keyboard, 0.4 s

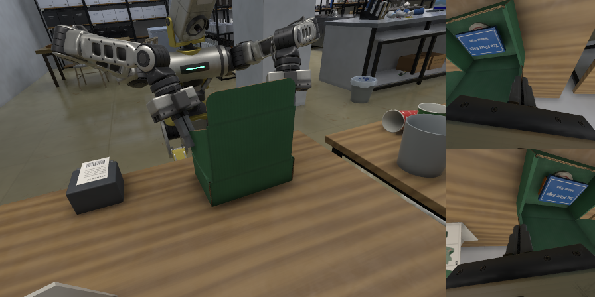R -97 275 504, 34 88 -33, 71 0 71, 2. L 159 275 602, -3 88 -47, 100 0 -6, 2. Base. Camera 448, -4 51 86, 100 8 0

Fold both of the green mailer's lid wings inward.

R> d26 f1 s7 k1 e20 x2 L> a13 f1 s23 k1 q20 x2
